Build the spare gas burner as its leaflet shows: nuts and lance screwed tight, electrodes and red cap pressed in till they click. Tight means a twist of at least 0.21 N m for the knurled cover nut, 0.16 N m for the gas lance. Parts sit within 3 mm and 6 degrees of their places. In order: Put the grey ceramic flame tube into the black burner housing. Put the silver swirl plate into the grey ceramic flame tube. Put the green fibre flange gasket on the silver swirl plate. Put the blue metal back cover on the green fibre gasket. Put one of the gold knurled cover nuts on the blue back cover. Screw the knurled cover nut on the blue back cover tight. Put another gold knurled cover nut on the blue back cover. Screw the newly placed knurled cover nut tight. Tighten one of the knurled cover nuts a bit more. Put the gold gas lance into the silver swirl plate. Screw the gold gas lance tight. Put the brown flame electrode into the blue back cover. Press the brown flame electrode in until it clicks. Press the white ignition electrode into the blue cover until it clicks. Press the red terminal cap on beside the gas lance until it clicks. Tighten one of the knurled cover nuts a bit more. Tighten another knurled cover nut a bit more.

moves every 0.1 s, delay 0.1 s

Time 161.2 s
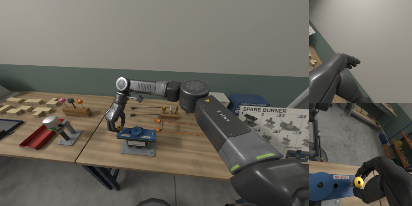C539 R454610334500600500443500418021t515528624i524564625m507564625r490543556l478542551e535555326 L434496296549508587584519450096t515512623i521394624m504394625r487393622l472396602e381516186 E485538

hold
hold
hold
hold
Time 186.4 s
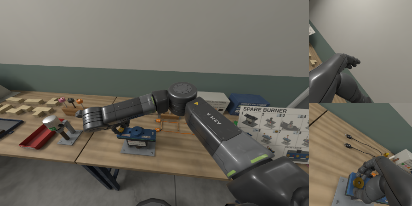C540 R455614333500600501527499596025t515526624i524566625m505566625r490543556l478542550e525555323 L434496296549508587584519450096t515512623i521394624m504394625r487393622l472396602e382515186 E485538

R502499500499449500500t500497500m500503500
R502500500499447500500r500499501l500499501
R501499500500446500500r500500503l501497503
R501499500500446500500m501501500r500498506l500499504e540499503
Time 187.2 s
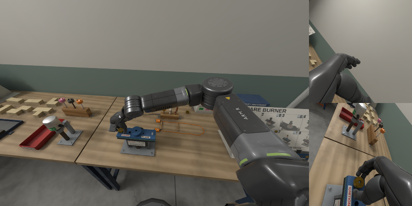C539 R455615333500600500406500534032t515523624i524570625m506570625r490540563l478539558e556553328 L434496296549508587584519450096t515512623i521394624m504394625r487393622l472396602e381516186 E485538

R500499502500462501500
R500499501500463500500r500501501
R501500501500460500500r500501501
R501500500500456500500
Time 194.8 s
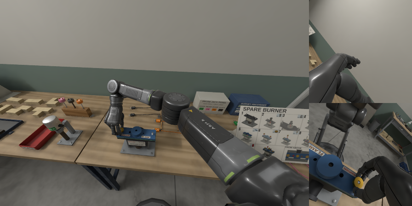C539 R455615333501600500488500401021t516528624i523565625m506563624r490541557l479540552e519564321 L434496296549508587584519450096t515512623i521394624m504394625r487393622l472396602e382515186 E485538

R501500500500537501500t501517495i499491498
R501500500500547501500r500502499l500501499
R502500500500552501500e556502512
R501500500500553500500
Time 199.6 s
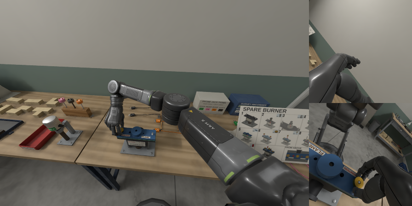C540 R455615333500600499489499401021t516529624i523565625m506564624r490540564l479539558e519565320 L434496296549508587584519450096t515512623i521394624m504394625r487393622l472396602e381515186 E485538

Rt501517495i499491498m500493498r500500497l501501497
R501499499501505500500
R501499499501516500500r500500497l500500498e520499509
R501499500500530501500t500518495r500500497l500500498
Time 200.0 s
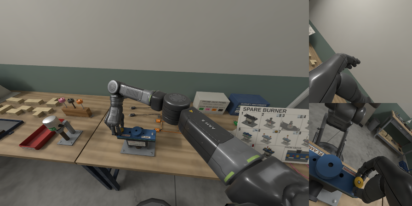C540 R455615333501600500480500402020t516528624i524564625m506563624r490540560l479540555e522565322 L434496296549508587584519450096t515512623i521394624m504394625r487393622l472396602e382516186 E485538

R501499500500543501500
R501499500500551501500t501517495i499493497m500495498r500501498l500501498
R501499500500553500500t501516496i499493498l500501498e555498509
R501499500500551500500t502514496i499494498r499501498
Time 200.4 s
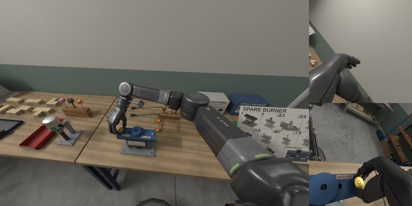C540 R455615333500600500429500429020t515529624i524564625m506564624r491540558l479541553e538567326 L434496296549508587584519450096t515512623i521394624m504394625r487393622l472396602e381516186 E485538

R500499499500546501500t502515496r499501499l500501499e535480504
R500499499500543501500t502514496l500501499
R501499499500539501500r500502499
R501499499500537501500
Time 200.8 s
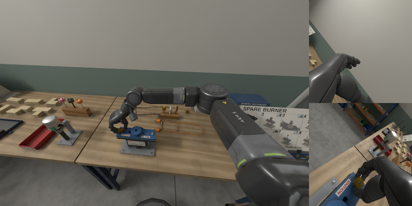C540 R455615333500600500400500493021t515529624i524564625m506564624r490542556l478542551e555557328 L434496296549508587584519450096t515512623i521394624m504394625r487393622l472396602e381516186 E485538

R500499499499536501500t503515495e504485499
R500499499499539500500e498506500
R500499500500543500500
R500499500500547500500t504517496i498492498m500493498
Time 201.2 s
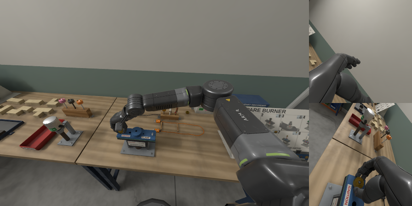C540 R455615333500600500412500547020t514529624i524564625m506564624r490543556l478542551e555556328 L433497296549508587584519450096t515512623i521394624m504394625r487393622l472396602e381516186 E485538

R500499500500550500500t505517496
R500499500500553500500t504517495m500492497
R500499500500555500500
R499499500500554499500t503515496i499492498m500493498e450506492
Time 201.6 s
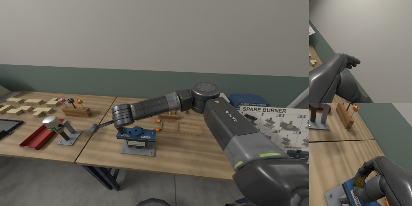C539 R455615333499600500457500590021t515529624i524565625m506564625r490543556l478542551e546557328 L434496296549508587584519450096t515512623i521394624m504394625r487393622l472396602e381516186 E485538

R500499500500554499500
R500499500500550499500t503514496i499494498m500495498e453504487
R500499499500541499500t504514496e463497488
R500499499500528499500t504512496i499495498
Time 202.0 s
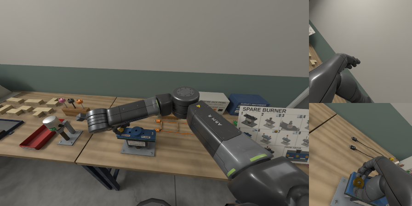C539 R455615333499600501533500594021t515529624i524564625m506565625r490543556l478542551e524559323 L434496296549508587585519450096t515512623i521394624m504394625r487393622l472396602e381516186 E485538

R501499500500514499500t504512497
Rt504513497i499493498m499493498
R501499500499501500500t504516495i499492497m499492497
Rt504517495i499491498
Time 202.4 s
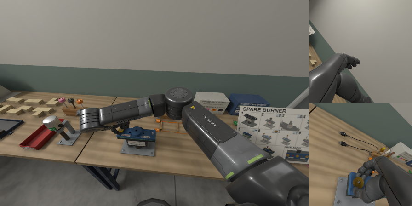C539 R455615333500600501544499590021t515529624i524565625m506564625r490543556l478542551e522560322 L434496296549508587584519450096t515512623i521394624m504394625r487393622l472396602e382515186 E485538

R500499500499495500500t502509498i499495499m500496499e502495501
R500499500500484499500t500501500i500499500m501500500
R500499500500471500500t499499500i500501500m501501500
R501499500499458500500t499498500i500502500m501502500
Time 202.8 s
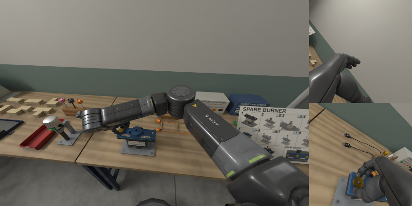C539 R455615333500600501524499597023t515528625i524566625m506566625r490543556l478542551e526557324 L434496296549508587584519450096t515512623i521394624m504394625r487393622l472396602e381516186 E485538

R501500500499450500500t500498500i500502500m500502500e541490511
R501500500500447500500t500497500i500503500m500502500
R502500500500447500500t500497500m500503500
R502500500500447500500t500497500m500502500e543497504
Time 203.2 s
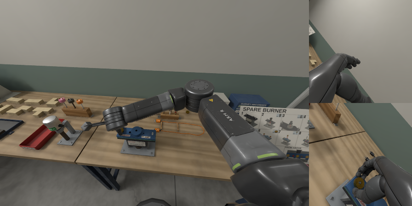C539 R455615333500600500452500588029t515525624i524569625m506569625r490543556l478542551e544555328 L434496296549508587584519450096t515512623i521394624m504394625r487393622l472396602e381516186 E485538

R502500501499449500500t500497500
R502500501499455500500m500499500e524492500
R501500501499459500500t500499500m500499500r500499502l500499501
R501499502500462501500m500500499l500499502
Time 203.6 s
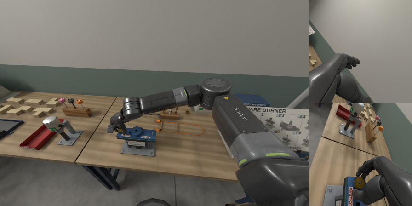C539 R455616333501600500410501544032t516523624i524569625m506569625r490543556l478542551e553553328 L434497296549508587584519450096t515512623i521394624m504394625r487393622l472396602e381516186 E485538

R501499502500464501500t499500500m500501500r500499502
R501499502500464501500r500500502
R501500501499462500500t500501500i500501500r500499504l501498503e492529500
R501500500500459500500r500499504l500499503
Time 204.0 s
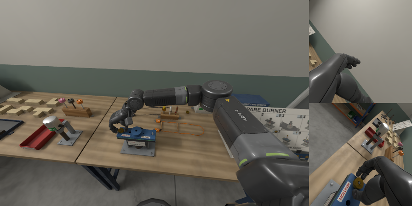C539 R455615334500600500401500487032t515523624i524569625m506570625r490542559l478541553e555559328 L434497296549508587584519450096t515512623i521394624m504394625r487393622l472396602e381516186 E485538

R501500499500454500500r500499505
R501499500500450500500r500499504l500500502
R500500500500448500500r500500502
R500500500500446500500r500500502l501500502
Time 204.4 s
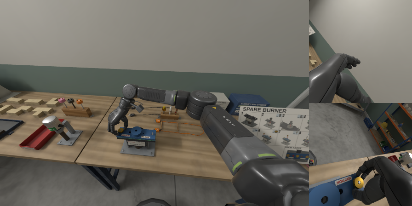C540 R455615333500600499432500427032t515524624i524570625m506570625r490540565l478540557e540567327 L433496296549508587585519450096t515512623i521394624m504394625r487393622l472396602e381516186 E485538

R501499500500449500500t500505500i500495500m500496500l501499503
R501499500500459500500t499505500
R502499500501471500500i500495500m500495500e463490489
R502499500501485499500t499502500i499500500m501500500
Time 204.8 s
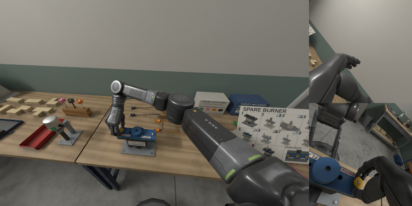C539 R455615333500600498482498402025t516526625i524566625m506566625r490540566l479539559e524566322 L434496296549508587585519450096t515512623i521394624m504394625r487393622l472396602e382516186 E485538

Rt499507498i499498499m500499499r500500499l500501499
R501500500501499500500t500514496i499495498m500496498r500500497l500500498
Rt500514496l501500497
Rt500514496i499494498r500500497l501500497
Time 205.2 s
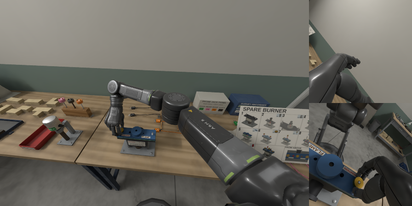C540 R455615333500600499490499401022t516528624i523565625m506565624r490540564l479539558e519564320 L434496296549508587584519450096t515512623i521394624m504394625r487393622l472396602e382515186 E485538

R500499499501505500500t501516495i499493498m500495498r500500497
R500499499501515500500m500494498r500500497l500500498
R501499500500528500500r500500497l500500498
R501499500500542500500r500500497l500501498
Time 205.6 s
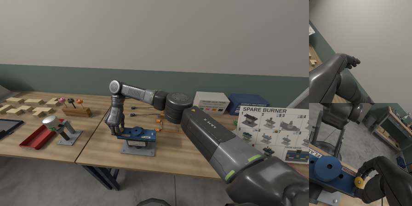C540 R455615333501600500476500403021t516529624i524565625m507564624r490540561l479539555e522565322 L434496296549508587584519450096t515512623i521394624m504394625r487393622l472396602e382516186 E485538

R501499499500550500500l500501498e558503513
R501499499500553501500r500501498l500501498
R501499499500551501500
R500499499500547501500e537481504
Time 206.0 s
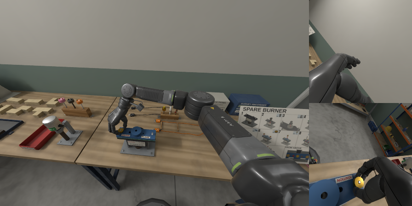C540 R455615333501600500414501450021t515529624i524564625m507564624r491541558l479540552e548566328 L434496296549508587584519450096t515512623i521394624m504394625r487393622l472396602e381516186 E485538

R500499499500543501500i499493498r499501498l500501499
R500499499500540501500
R500499500500537501500
R500499499499536501500t503516495r500502499e502487500
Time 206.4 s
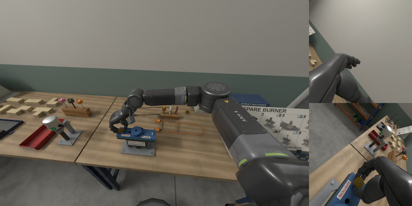C539 R455615333500600500400500505021t514529624i524564624m507564624r490542556l478541551e556555328 L433496296549508587584519450096t515512623i521394624m504394625r487393622l472396602e381516186 E485538

R500499499499539500500e500506500
R500499500500542500500
R500499500500546500500t505515495l500501500
R500499500500550500500
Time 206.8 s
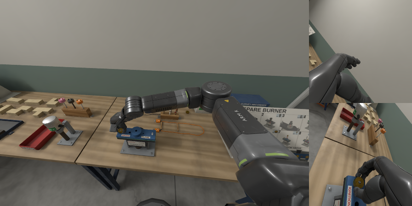C539 R455616333500600500415500553021t514529624i524564625m507565624r490543556l478541551e555557328 L434497296549508587584519450096t515512623i521394624m504394625r487393622l472396602e381516186 E485538

R500499500500553500500
R500499500501554500500
R500499500500554499500
R500498501500554499500e449507489
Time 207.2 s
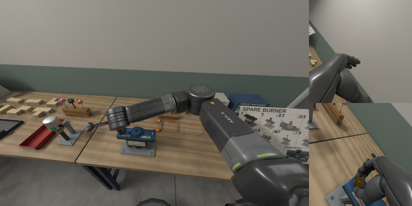C539 R455616333499600500482500598021t514529623i524564625m507565624r490543556l478542551e537560327 L434497296549508587584519450096t515512623i521394624m504394625r487393622l472396602e381516186 E485538

R500498500500551499500t506515496m499493497e451502487
R500498500500542499500e462496488
R501498500500530499500
R501498500500515499500
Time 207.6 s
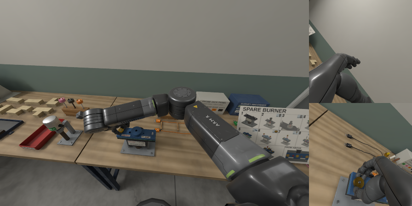C539 R455616333499600501540499592021t515529623i524564625m506565624r490543556l478542551e523560323 L434496296549508587585519450096t515512623i521394624m504394625r487393622l472396602e382516186 E485538

hold
hold
R501498500499491500500t503509498i499495499m500496499e504494502
R501499500499480500500t500502500i500499500m500499500
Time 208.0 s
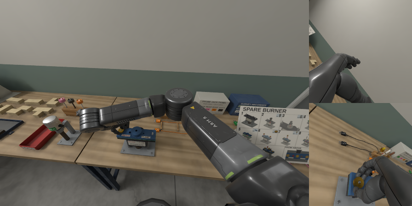C539 R455616333500600501543499590021t515529624i524564625m506565624r490543556l478542551e522560322 L434496296549508587584519450096t515512623i521394624m504394625r487393622l472396602e382515186 E485538

R501499500500468500500t500499500i500501500m500501500
R501499500500460500500t499499500i500501500m500502500
R501499500500455500500t499498500i500502500m500502500e538490510
R502499500500456500500t499503500i499499500m501500500r500497510l501497509
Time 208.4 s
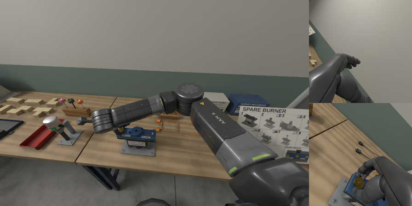C539 R455616333500600500487500599025t516527624i524566625m506567625r490543556l478542551e535556327 L434497296549508587584519450096t515512623i521394624m504394625r487393622l472396602e382516186 E485538

R502499501500463500500t500513497i499495499m500495499r500497508l501497507
R501500501499473500500t501522494i499490498m500490497r500499504l501499503
R501500501500485500500t501523492i499489497m500490496r500500497l501501498
Rt500523492i499489497m500490496r500500497
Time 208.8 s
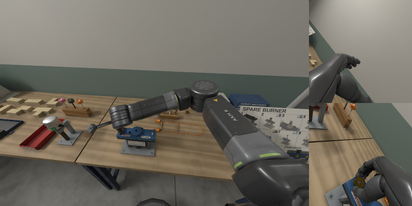C539 R455615333500600500449500586020t517530624i524564625m506565624r490541562l479540557e544555328 L434496296549508587584519450096t515512623i521394624m504394625r487393622l472396602e381516186 E485538

Ri498490497r500500497l500500498
Rr500501497l500500498
Rt498522492l500500498
R501499501499507501500t498521493i499491497m500491497r500501498l500501498
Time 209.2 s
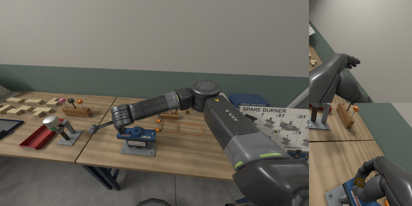C539 R455615333500600501448499585020t518530624i524564625m506565624r490541559l479540554e546555328 L434496296549508587584519450096t515512623i521394624m504394625r487393622l472396602e381516186 E485538

R501499501499515500500e488498499
R501500501500524500500t498516495i499493498m500492498r499501498l500501498
R501500501501529500500t499512496i499496499m500494498
R502499501500527500500t500514496i498495499m500493498
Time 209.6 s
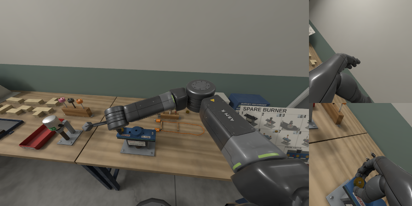C539 R455615333499600501476499597020t514530624i524563625m506566625r490542556l478541551e538556327 L434496296549508587584519450096t515512623i521394624m504394625r487393622l472396602e382515186 E485538

R502500501500521500500t502516496m500491497r500501499e482500496
R503500501500512500500t504517495i498494498
Ri499494498
Rt505516495
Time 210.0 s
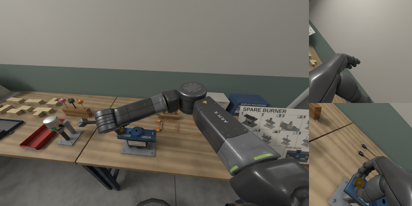C539 R455615333499600501495499600021t513530624i524564625m507567625r490543556l478541551e534556326 L434497296549508587584519450096t515512623i521394624m504394625r487393622l472396602e382515186 E485538

hold
R501499500500500500500
hold
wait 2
R501499500t505515495i498495498
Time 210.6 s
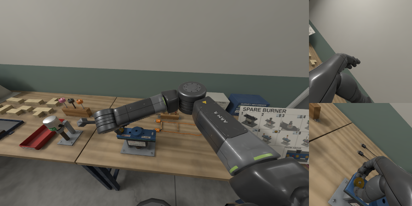C539 R455615333499600501495499600021t514530624i524564625m507567625r490543556l478541551e533556326 L434497296549508587584519450096t515512623i521394624m504394625r487393622l472396602e382515186 E485538

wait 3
Rt505514496
Rt502507499i500497500m499496499
R502500501500500499500t499500500i500501500m500500501
Rt500499500m500501500
R502500500t500499500i500502500m500502500
Rt500499500i500502500m500503500
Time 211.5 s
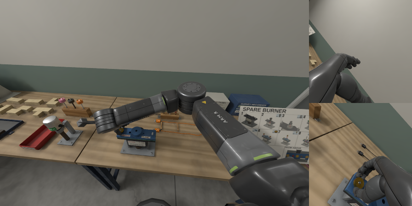C539 R455615333500600501495499600025t515527624i524566625m507568626r490543556l478541551e533556326 L434497296549508587584519450096t515512623i521394624m504394625r487393622l472396602e382515186 E485538

Rt500497500i500503500m500503500
Ri500503500
Rt500497500i500501500r500499501l500500501
R501494500i500501500r500498504l500500502
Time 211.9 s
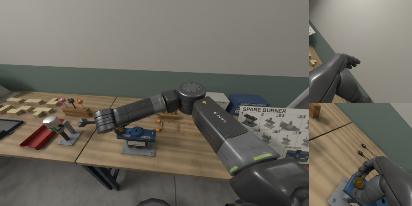C539 R455616333500600501495499600030t515525624i524569625m507571626r490543556l478541551e533556326 L434497296549508587584519450096t515512623i521394624m504394625r487393622l472396602e381516186 E485538

R501487500m500499500l500499503
R506475503501499501500t500495500i500505500m500503499l500500503
R513465507504499502500r500499505l501498505
R526467514509499503500l501499503
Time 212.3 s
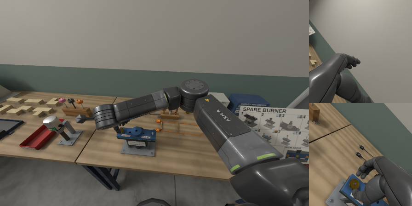C539 R457606335499600503494497600037t514521624i524572625m507573625r490541560l478541555e537552327 L434497296549508587584519450096t515512623i521394624m504394625r487393622l472396602e382516186 E485538

R539482521514498504500m500502500r500499504e543488505
R546498526516498505500r500500502l500500502e551496504
R548508527517498505500r500500502e551501501
R547514526517498505500r500500502
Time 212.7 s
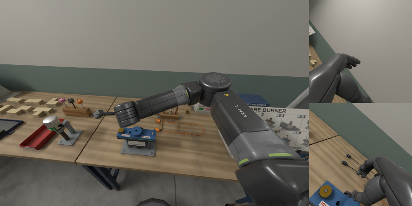C539 R472602344492597522493478597040t514519624i524574625m507575625r490540564l478540558e551548328 L434496296549508587584519450096t515512623i521394624m504394625r487393622l472396602e381515186 E485538

R546515526517497505500l501500501
R546516526515497504500i500501500e550515491
R546515526513498503500e549511488
R547515527511498503500e548511484
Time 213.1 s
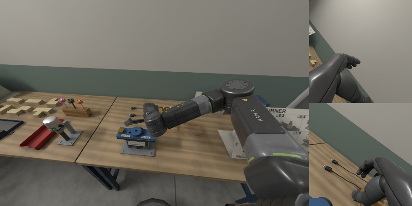C539 R490609356485589543491455589040t514519624i524574625m507575625r490540566l479540559e572554326 L433497296549508587584519450096t515512623i521394624m504394625r487393622l472396602e381516186 E485538

R546515527509498502500e546509482
R546515528506498501500e542506480
R545514529503498500500e538503479
R545513529500498499500e535501478
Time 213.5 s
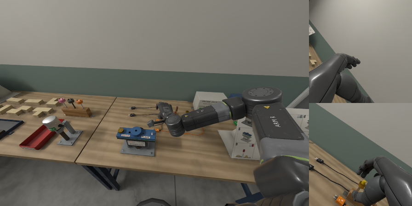C539 R509615367482583552490446583040t514519624i524575625m507575625r490540566l479540559e591557319 L433496296549508587584519450096t515512623i521394624m504394625r487393622l472396602e381516186 E485538

R545514529497498498500e530498479
R545514530494498497500e525495481
R545513530492498496500e519494484
R544513530489498495500e515495487
